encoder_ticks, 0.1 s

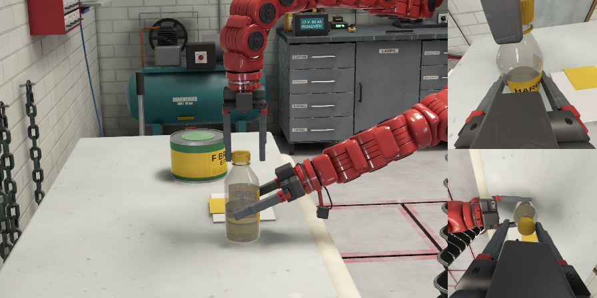R joints -8 33 10 -3 -3 -29 -51, 722 -228 1106, 0 0 -100, 65 -76 0, 56. L joints -2 16 -14 5 47 -6 -74, 731 -239 993, 61 -68 -41, -75 -67 0, 70. Torso joints 859. Camera 1770 685 1501, -71 -66 -26, -67 74 -2
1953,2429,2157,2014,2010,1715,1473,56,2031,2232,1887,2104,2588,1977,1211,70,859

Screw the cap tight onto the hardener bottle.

1989,2431,2132,2009,2017,1719,1133,56,2024,2231,1891,2105,2596,1977,1207,61,860
